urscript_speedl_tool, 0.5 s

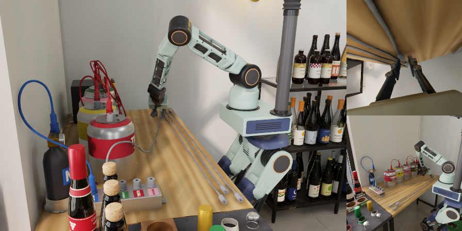R -71 517 1740, 2 63 77, -100 0 2, 28. Base. Camera 551, 0 29 96, 100 0 0

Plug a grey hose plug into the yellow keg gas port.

speedl(in_tool([0.019, 0.016, 0.016, 0.00, 0.00, 0.00]), a=5)
rq_move(204)
set_base([0.000, 0.000, 0.000])
